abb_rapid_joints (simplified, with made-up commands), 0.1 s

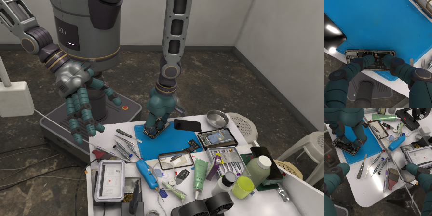R joints -15 78 23 101 97 9 -96, 435 483 161, -14 76 -64, 95 28 13, 149, tips 0 -90 232, 37 164 206, 0 87 234, -37 164 207. L joints 48 44 -20 118 61 4 49, 260 634 17, -2 0 -100, 99 -16 -2, 21, tips 0 28 232, 37 -164 207, 0 -22 235, -37 -164 206. Torso joints 235. Camera 922 880 789, -69 -25 -67, -47 87 16
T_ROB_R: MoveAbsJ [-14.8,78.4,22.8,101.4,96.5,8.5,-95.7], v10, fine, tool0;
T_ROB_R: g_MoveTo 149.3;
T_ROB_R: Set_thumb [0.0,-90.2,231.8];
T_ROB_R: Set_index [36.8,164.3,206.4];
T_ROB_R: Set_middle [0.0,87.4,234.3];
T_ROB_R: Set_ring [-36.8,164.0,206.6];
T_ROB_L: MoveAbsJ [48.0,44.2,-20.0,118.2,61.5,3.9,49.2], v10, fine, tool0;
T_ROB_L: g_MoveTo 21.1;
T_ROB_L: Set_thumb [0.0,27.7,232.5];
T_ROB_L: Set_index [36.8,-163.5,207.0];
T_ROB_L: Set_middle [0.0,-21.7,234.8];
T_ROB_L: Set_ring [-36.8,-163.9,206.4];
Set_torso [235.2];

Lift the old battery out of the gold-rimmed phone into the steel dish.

T_ROB_R: g_MoveTo 150.0;
T_ROB_R: Set_thumb [0.0,-90.8,232.2];
T_ROB_R: Set_index [36.9,164.9,206.6];
T_ROB_R: Set_ring [-36.9,164.2,207.3];
T_ROB_L: MoveAbsJ [46.8,44.9,-21.3,117.9,61.6,4.2,49.9], v60, fine, tool0;
T_ROB_L: g_MoveTo 10.8;
T_ROB_L: Set_thumb [0.0,20.7,232.5];
T_ROB_L: Set_index [36.9,-163.9,206.7];
T_ROB_L: Set_middle [0.0,-16.7,234.8];
T_ROB_L: Set_ring [-36.9,-163.7,206.7];
